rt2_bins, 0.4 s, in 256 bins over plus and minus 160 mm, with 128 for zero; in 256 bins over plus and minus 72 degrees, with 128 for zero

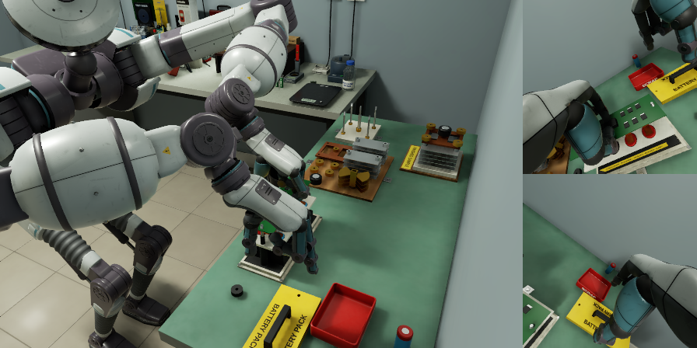R 813 -207 159, 0 0 -100, 100 6 0, 66, tips 21 -1 153, 21 116 157, 8 54 93. L 729 -11 118, 5 1 -100, -100 -4 -5, 2, tips 24 -41 133, 27 -73 135, 9 -56 79. Base. Camera 1040 -680 674, -40 74 -54, 89 45 -5

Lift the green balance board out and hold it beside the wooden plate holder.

0 128 128 128 128 128 128 159 128 139 128 128 120 128 128 128 128 137 138 167 128 128 129 255 128 128 128 128 128 128 128 128 128 128 128 128
